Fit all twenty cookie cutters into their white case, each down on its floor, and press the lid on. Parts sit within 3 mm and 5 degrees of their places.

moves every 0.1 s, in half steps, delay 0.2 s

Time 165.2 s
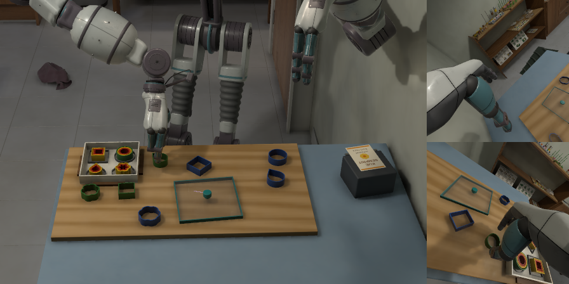C535 R465808671500600501490501401035t521520653i522596655m508554593e370700728 L558698611499600499526501597119t521513652i530370654m506370654e613723701

R500524500
R500514500
hold
hold
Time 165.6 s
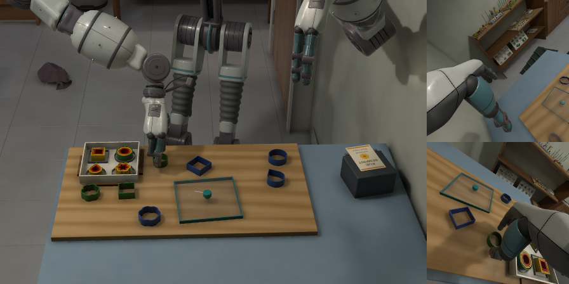C535 R465813670500600500490500400035t521520653i522596655m508554593e370703728 L558698610499600499526501597119t521513652i530370654m506370654e613723701

Rt500501500i500498500
Rt500505500i500495500
Rt500508500i500492500
Rt500504500i500495500
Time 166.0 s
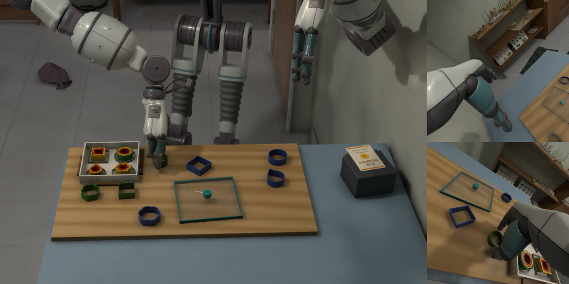C535 R465813671500600500490500400034t521521653i522595655m508554593e370704728 L558698611499600499526501597119t521513652i530370654m506370654e613723701

Rt500503500i501495500
Rt500503500i500496500
Rt500499500i500499500
Rt500502500i500497500m500500499
